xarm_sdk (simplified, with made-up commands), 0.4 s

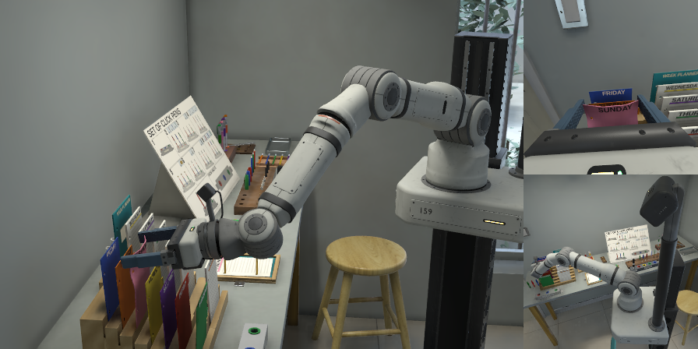R 805 -406 1010, 34 -93 -17, -94 -34 0, 95. Base. Camera 1723 303 1531, -85 -43 -32, -45 89 0
arm.set_servo_cartesian([805.5, -405.5, 1009.7, 179.4, -80.0, -69.4])
arm.set_gripper_position(736)
base.move(0.0, 0.0, 0.0)

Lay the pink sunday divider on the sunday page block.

arm.set_servo_cartesian([803.3, -409.9, 1103.7, 176.5, -79.9, -66.5])
arm.set_gripper_position(713)
base.move(0.2, 0.0, 0.0)
